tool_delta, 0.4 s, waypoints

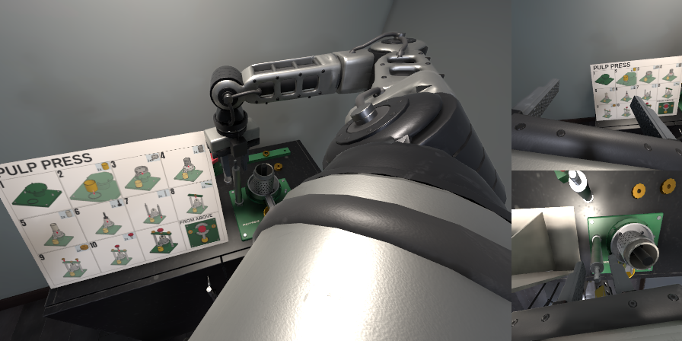R -51 386 370, 0 100 0, 90 0 45, 36. L -404 131 3, -26 39 88, 94 30 14, 110. Base. Head -57 47. Camera 555, 0 73 68, 100 0 0

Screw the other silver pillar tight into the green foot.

R500500438500500481500 B500500500
